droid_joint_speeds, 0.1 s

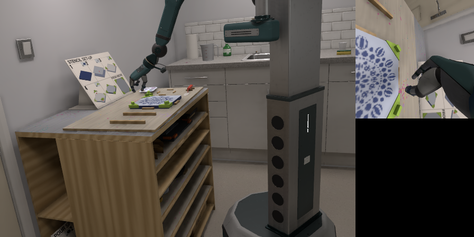R joints -42 64 92 -20 -42, 538 420 934, 44 -14 -89, 27 96 -2, 14, tips 15 26 125, 15 67 126, 7 44 74. Torso joints 842. Base. Camera -869 1216 1227, 77 -57 -28, -61 -79 -9

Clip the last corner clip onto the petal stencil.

[0.34, 0.02, -0.03, -0.02, 0.01, 0.86, 0.000, 0.000, 0.000, 0.000, 0.000, 0.000, 0.000, 0.000, 0.000, 0.000, 0.000, 0.000, 0.00]
